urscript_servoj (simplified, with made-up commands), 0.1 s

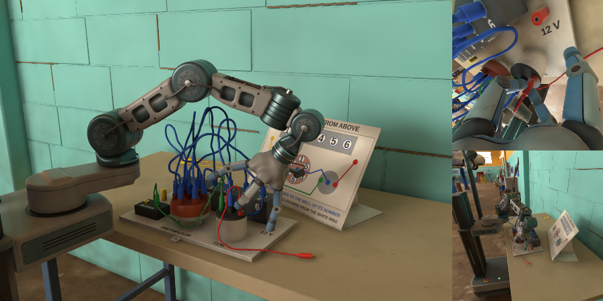R joints 16 50 51 66 5 101 86, 359 -351 105, -24 57 -78, -92 -40 0, 7, tips 0 -13 157, 97 0 156, 0 13 157, -97 0 156. Torso joints 574. Base. Camera -455 -994 529, 73 62 -27, 64 -77 -2
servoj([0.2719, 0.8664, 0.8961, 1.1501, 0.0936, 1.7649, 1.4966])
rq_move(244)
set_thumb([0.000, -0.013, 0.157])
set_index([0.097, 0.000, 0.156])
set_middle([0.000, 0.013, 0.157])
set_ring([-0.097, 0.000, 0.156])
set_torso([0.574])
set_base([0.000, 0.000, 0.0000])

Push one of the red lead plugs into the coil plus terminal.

servoj([0.2728, 0.8660, 0.8978, 1.1525, 0.0929, 1.7599, 1.4981])
rq_move(255)
set_thumb([0.000, -0.003, 0.152])
set_middle([0.000, -0.003, 0.148])
set_base([0.000, 0.000, 0.0002])
